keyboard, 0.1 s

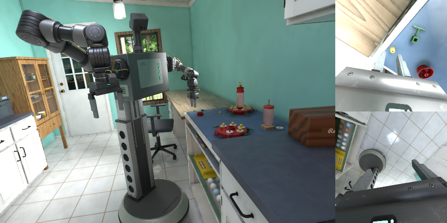R -251 171 749, 0 100 0, -61 0 -79, 110. L 198 418 1719, 0 100 0, 55 0 -84, 30. Base. Camera 481, -2 25 97, 100 10 0

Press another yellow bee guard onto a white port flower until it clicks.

L> d1 f3
